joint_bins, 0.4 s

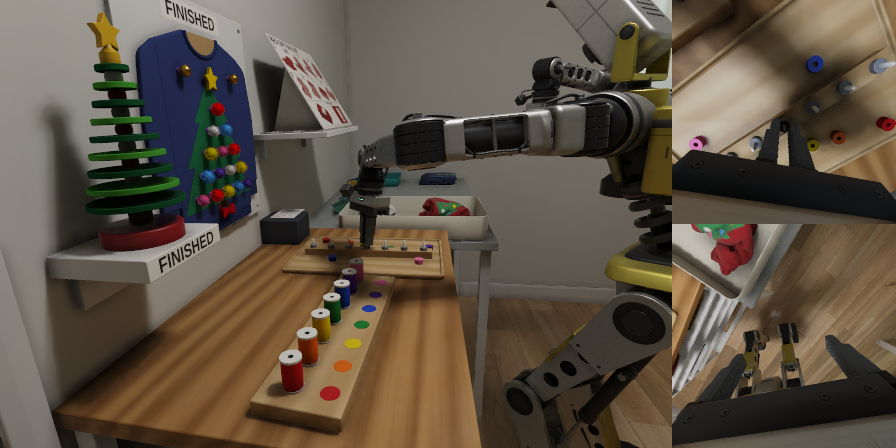R joints 114 48 -85 126 -63 98 -99, 306 -151 245, 0 0 -100, 0 -100 0, 110. L joints 87 66 -97 94 -98 83 -66, 449 399 48, 1 12 -99, 100 -8 0, 13. Torso joints 381. Base. Camera -279 989 356, 80 -54 -27, -58 -82 -5

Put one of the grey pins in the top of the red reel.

128 128 128 128 128 128 128 255 131 129 130 129 130 133 128 0 128 128 128 128
